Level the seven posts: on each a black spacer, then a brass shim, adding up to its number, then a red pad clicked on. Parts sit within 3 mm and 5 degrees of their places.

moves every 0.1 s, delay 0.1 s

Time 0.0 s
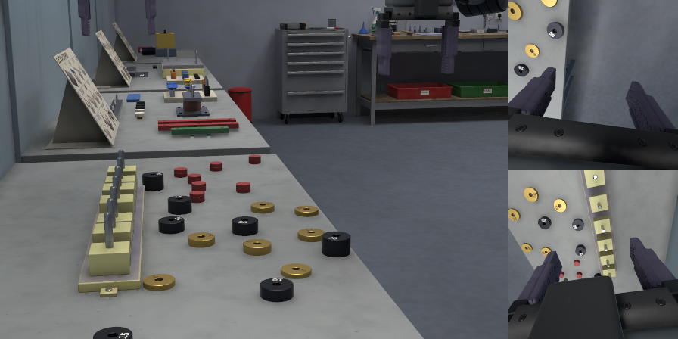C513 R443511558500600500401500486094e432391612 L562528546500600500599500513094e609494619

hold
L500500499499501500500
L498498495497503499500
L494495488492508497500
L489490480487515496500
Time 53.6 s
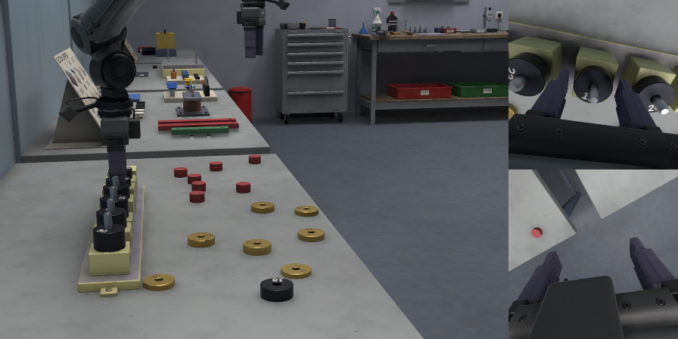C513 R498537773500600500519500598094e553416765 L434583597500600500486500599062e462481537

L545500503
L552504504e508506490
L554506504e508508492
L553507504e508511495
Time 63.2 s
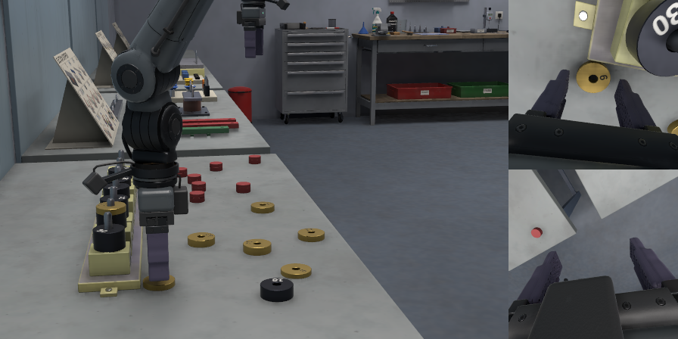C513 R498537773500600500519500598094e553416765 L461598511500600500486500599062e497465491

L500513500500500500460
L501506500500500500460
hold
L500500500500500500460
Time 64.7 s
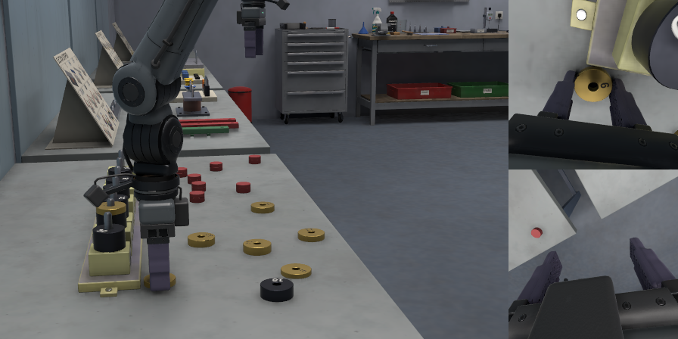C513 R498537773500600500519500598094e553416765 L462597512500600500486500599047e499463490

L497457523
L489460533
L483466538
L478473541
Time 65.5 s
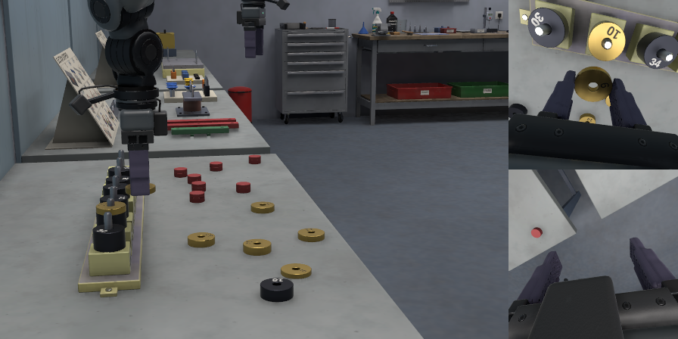C513 R498537773500600500519500598094e552416765 L449571542500600500486500599047e487461496

L471499537
L479505528
L486508518
L494506508
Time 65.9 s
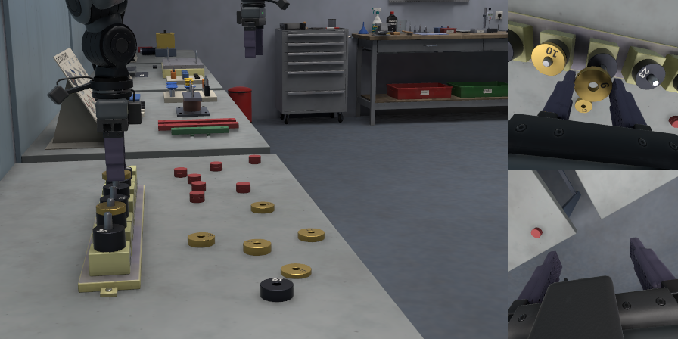C513 R498537773500600501519499598094e552416765 L438571556500600500486500599047e476465507

hold
hold
hold
hold
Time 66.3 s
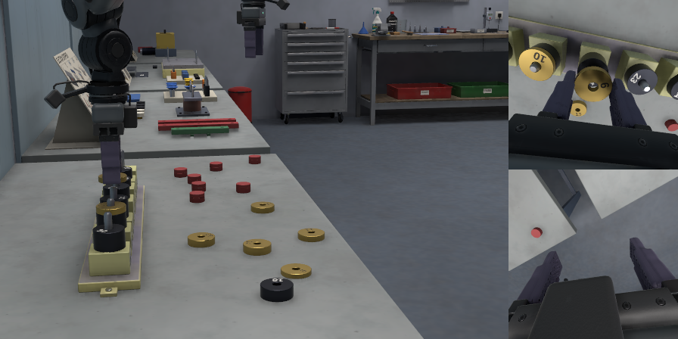C513 R498537773500600500519500598094e553416765 L437572557500600500486500599047e475465507

L500504500
L500509499
L500510500
L500509500
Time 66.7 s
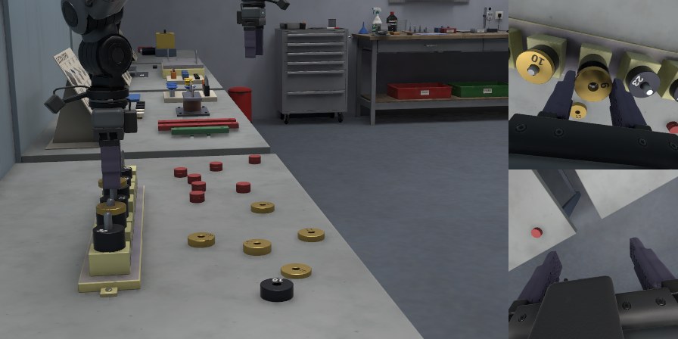C513 R498537773500600500519500598094e553416765 L437575557500600500486500599047e475467508

L500511500
L500512500
L500508500
hold
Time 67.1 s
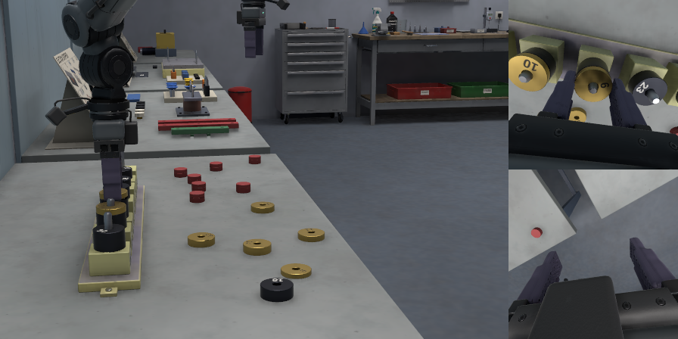C513 R498537773500600500519500598094e553416765 L437580557500600500486500599047e475469509

hold
L500500500500500500515
hold
hold
hold
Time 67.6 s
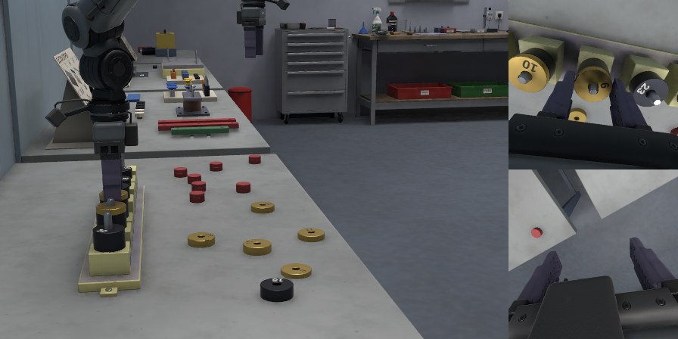C513 R498537773500600500519500598094e553416765 L437580557500600500486500599062e475469509

hold
hold
L501498500
L506488499
L514480498
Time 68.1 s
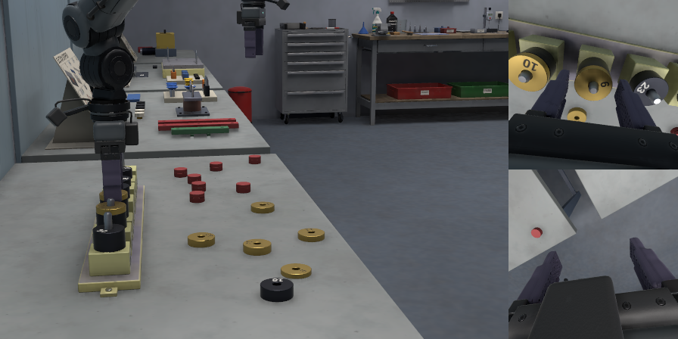C513 R498537773500600500519500598094e553416765 L438578557500600500486500599062e476468508

L530487495
L545500494
L552511493
L551517493
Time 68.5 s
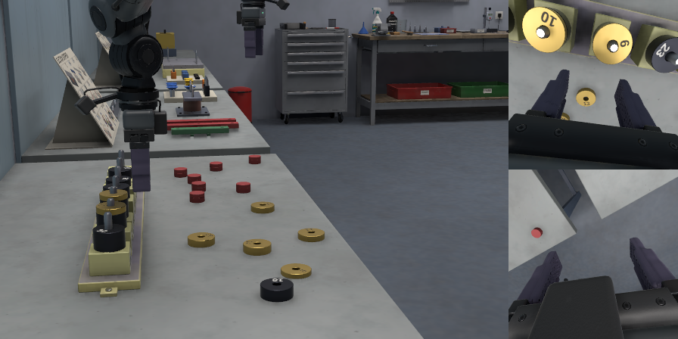C513 R498537773500600500519500598094e553416765 L455576555500600500486500599062e484466500

L550519493
L550520493
L550520493e516501490
L550519493
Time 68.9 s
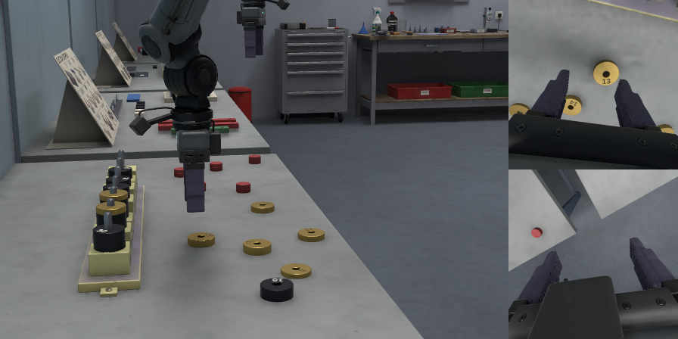C513 R498537773500600500519500598094e553416765 L478585551500600500486500599062e492467495

L547518493
L544518493
L532515495
L520513497
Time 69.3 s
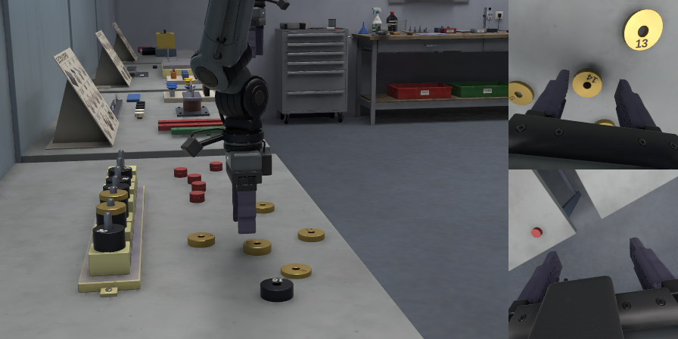C513 R498537773500600500519500598094e553416765 L496593548500600500486500599062e498470492

L509508499
hold
hold
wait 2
L500512500
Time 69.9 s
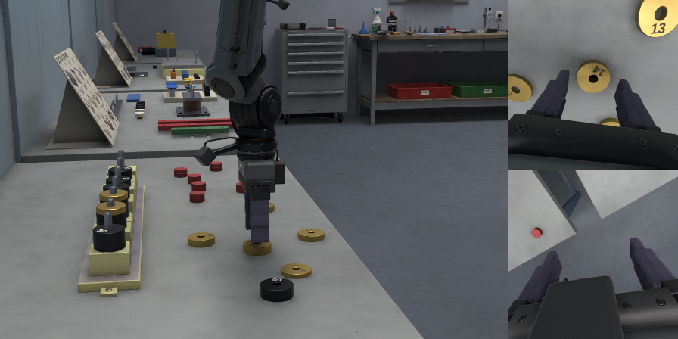C513 R498537773500600500519500598094e553416765 L498595548500600500486500599062e499471492

L500521500500500500460
L500516501500500500460
L500507500500500500460
hold
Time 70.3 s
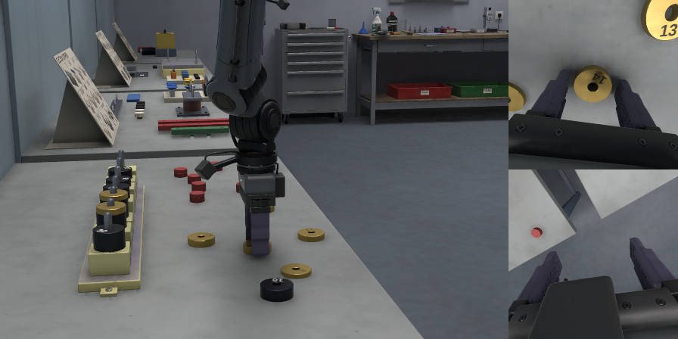C513 R498537773500600500519500598094e553416765 L498601548500600500486500599062e497475495

hold
L500500500500500500460
L500500500500500500490
L500500500500500500490
L500500500500500500490
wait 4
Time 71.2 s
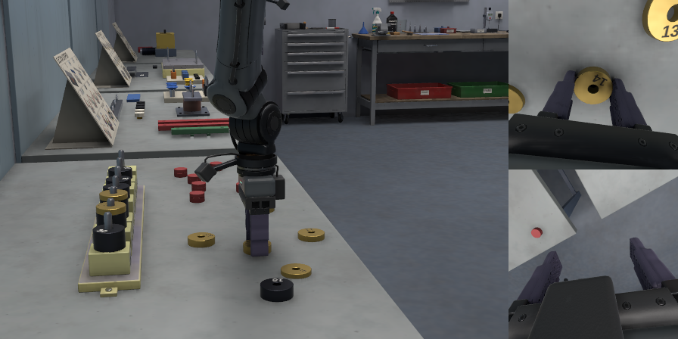C513 R498537773500600500519500598094e553416765 L498601548500600500486500599047e497475495

hold
L494489496
L487478492
L477472487
L470471484
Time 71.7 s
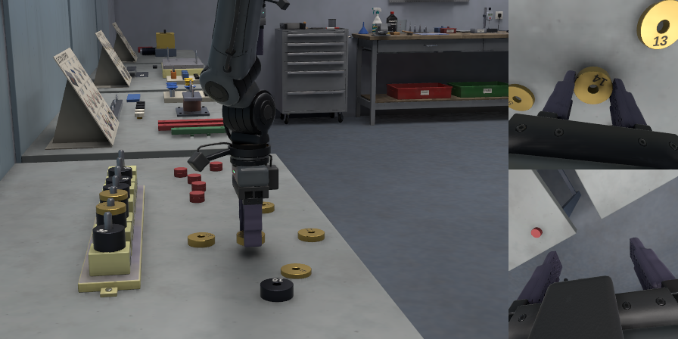C513 R498537773500600500519500598094e553416765 L493593545500600500486500599047e499468491

L465473481
L464475479
L463477479
L462478480
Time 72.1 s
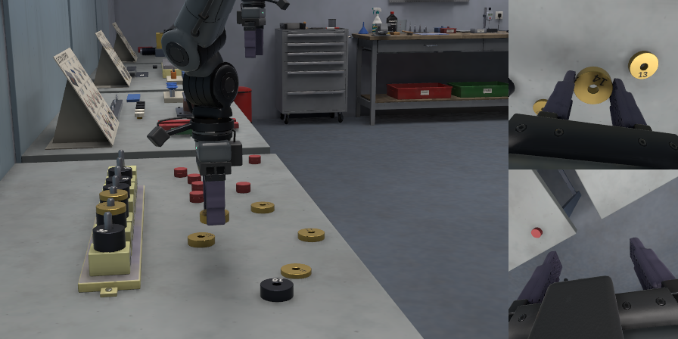C513 R498537773500600500519500598094e553416765 L477582536500600500486500599047e503460488

L461480479
L461482478
L460484478
L460485478
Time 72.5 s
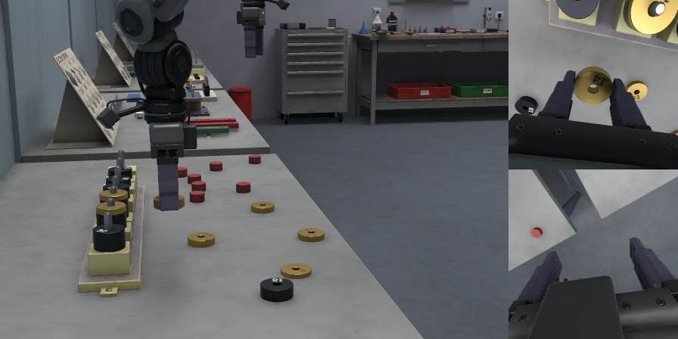C513 R498537773500600500519500598094e553416765 L460574527500600501486500599047e502458488

L461488479
L465493480e486499506
L473499485
L482503490
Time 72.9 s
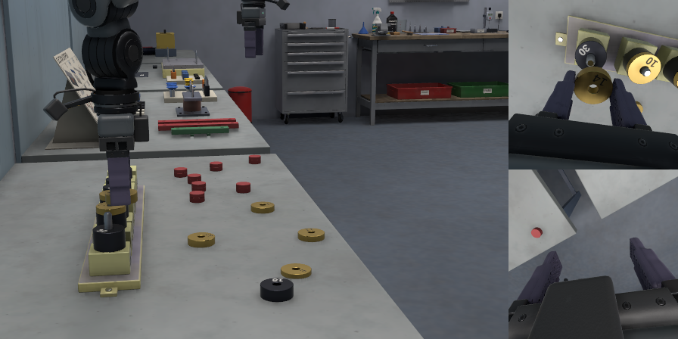C513 R498537773500600500519500598094e553416765 L444571519500600501486500599047e497457490

L492504496
L497501499
hold
hold
L500504500
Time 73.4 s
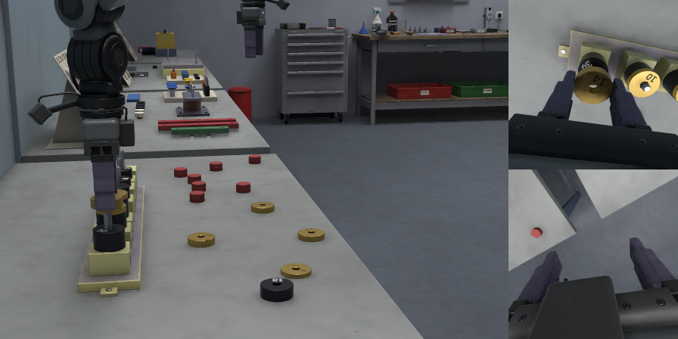C513 R498537773500600500519500598094e553416765 L442572518500600500486500599047e495458491

L500508500
L500509500
L500509499
L500511499
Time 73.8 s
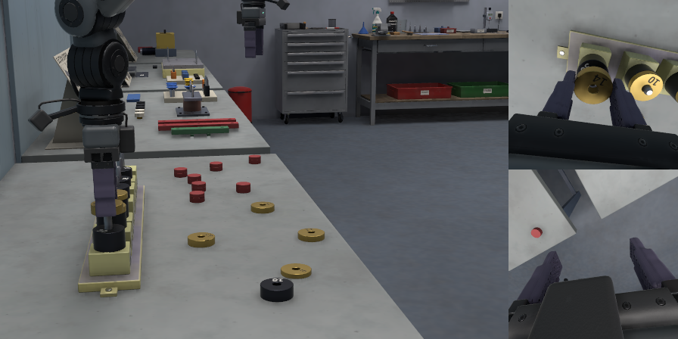C513 R498537773500600500519500598094e553416765 L442576518500600500486500599047e494460492

L500513500
L500510500
L500506500
hold
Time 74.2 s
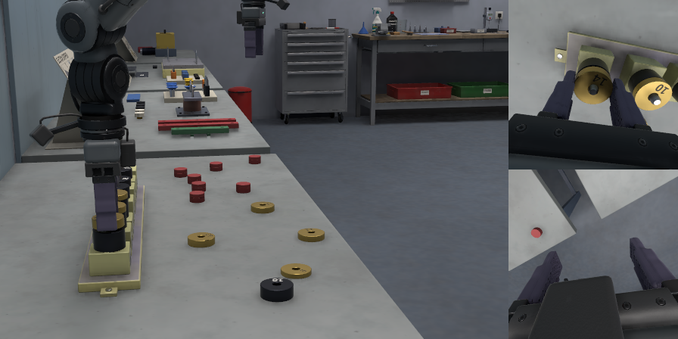C513 R498537773500600500519500598094e553416765 L442580518500600500486500599047e492462493

L500500500
hold
hold
L500500500500500500515
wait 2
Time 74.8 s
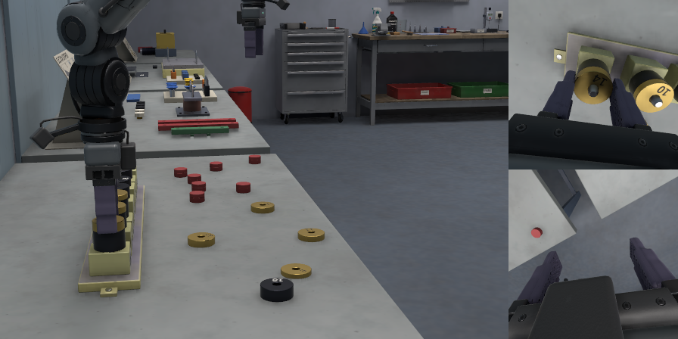C513 R498537773500600500519500598094e553416765 L442581518500600500486500599051e492462493

hold
hold
hold
L506498500
L516495501
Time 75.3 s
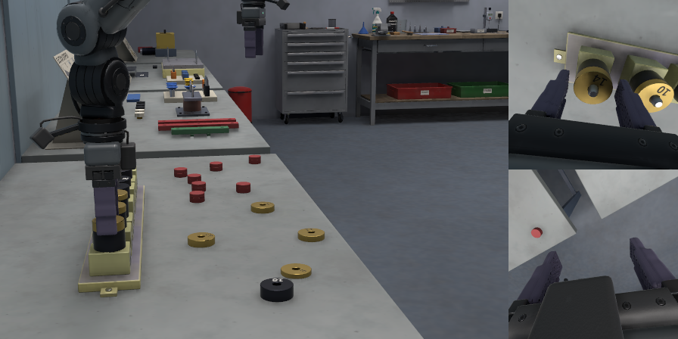C513 R498537773500600500519500598094e553416765 L442581518500600500486500599062e493462493

L529497501
L541503502
L548508503
L548510503
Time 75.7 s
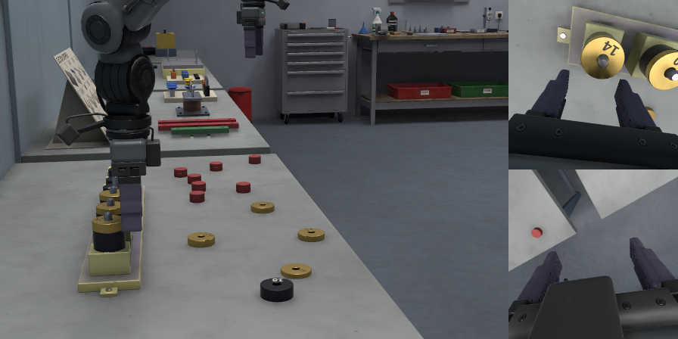C513 R498537773500600500519500598094e553416765 L457581518500600500486500599062e502458488

L547510503
L547510503
L548511503
L548511503
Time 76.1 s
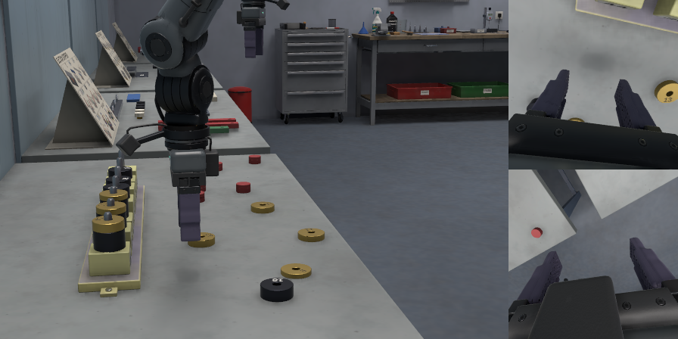C513 R498537773500600500519500598094e553416765 L478585519500600500486500599062e510456485

L547511503
L547511503
L546512503
L543512503
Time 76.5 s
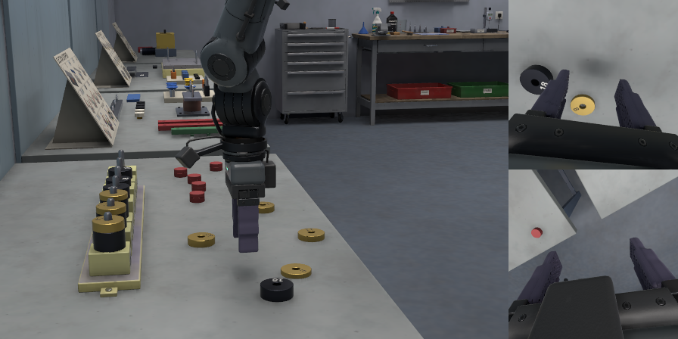C513 R498537773500600500519500598094e553416765 L499590521500600500486500599062e514455484

L535512502
L524512501
L513509501
L506504500
